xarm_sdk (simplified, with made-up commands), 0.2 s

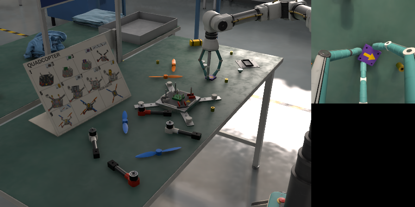R 563 -359 12, 0 1 -100, -96 29 0, 33, tips 0 -9 199, 26 15 199, -25 15 199. Base. Camera 94 1335 817, 36 -80 -49, -91 -41 0
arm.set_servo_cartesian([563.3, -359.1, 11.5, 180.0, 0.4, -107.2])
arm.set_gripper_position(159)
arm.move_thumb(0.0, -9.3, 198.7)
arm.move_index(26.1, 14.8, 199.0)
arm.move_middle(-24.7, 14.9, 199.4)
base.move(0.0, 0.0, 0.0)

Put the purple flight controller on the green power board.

arm.set_servo_cartesian([563.3, -360.3, 9.8, 180.1, 0.2, -107.2])
arm.set_gripper_position(81)
arm.move_thumb(0.0, -1.4, 195.5)
arm.move_index(11.7, 7.2, 195.3)
arm.move_middle(-9.5, 6.3, 195.1)
